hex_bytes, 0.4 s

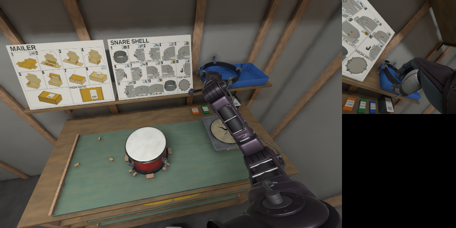R 171 372 554, 12 81 58, 18 -59 79, 18, tips 12 25 104, 17 55 105, 3 55 105, -10 56 102, -24 58 92. Base. Head -22 46. Camera 782, 0 72 70, 100 0 0

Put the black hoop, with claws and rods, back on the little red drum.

681B85A958776F7953BEB800800800800800800800800800800800800800800800800800800800800
